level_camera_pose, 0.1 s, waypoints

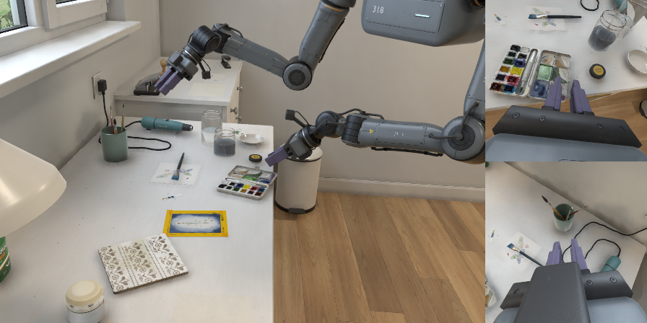R -239 380 1364, -64 70 -33, -60 -19 78, 21. L 111 533 1192, -72 65 26, 34 0 94, 21. Base. Camera 592, 2 42 91, 100 -4 0
R440595591436570467440481578021 L528633548428565526534500594021 B500500500

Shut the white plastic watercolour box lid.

R440595591436570467440482578021 L528634549428564526534500594021 B500500501
